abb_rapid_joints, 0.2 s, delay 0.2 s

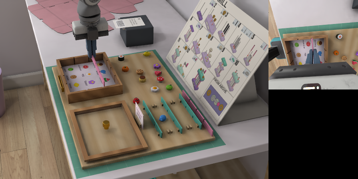R joints -20 35 105 5 39 -73, 555 193 79, 0 5 -100, 100 -2 0, 2. Torso joints 488. Base. Camera 281 -1076 795, 26 79 -56, 95 -32 -1
MoveAbsJ [-20.0,35.3,105.0,4.8,39.0,-72.7], vmax, fine, tool0;
g_MoveTo 2.3;
Set_torso [487.8];
Set_base [0.0,0.0,0.0];

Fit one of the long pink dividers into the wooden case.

MoveAbsJ [-20.1,35.6,105.8,5.5,37.6,-72.9], vmax, fine, tool0;
g_MoveTo 3.1;
Set_base [0.2,0.0,0.0];
